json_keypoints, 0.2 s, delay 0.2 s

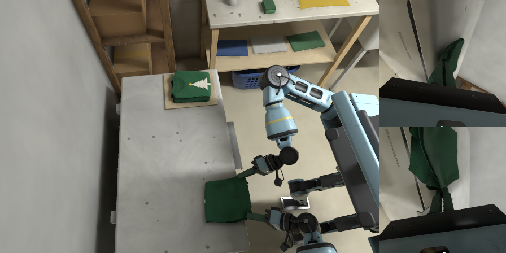R 531 -84 892, 84 14 -52, 51 9 85, 5. L 524 76 883, 81 -31 -50, 47 -17 86, 4. Base. Camera 748 228 1940, -2 -48 -88, -100 9 -3
{"right": {"points": [429.8, -100.4, 954.7, 524.6, -84.8, 881.7, 537.4, -82.4, 903.2]}, "left": {"points": [426.7, 113.7, 943.6, 529.2, 74.3, 893.7, 517.8, 78.4, 872.8]}, "base": [0.0, 0.0, 0.000]}

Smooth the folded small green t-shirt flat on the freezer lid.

{"right": {"points": [427.5, -100.5, 940.7, 522.4, -85.0, 867.6, 536.0, -82.5, 890.7]}, "left": {"points": [424.6, 114.6, 925.9, 526.2, 75.6, 874.1, 516.7, 79.0, 856.8]}}
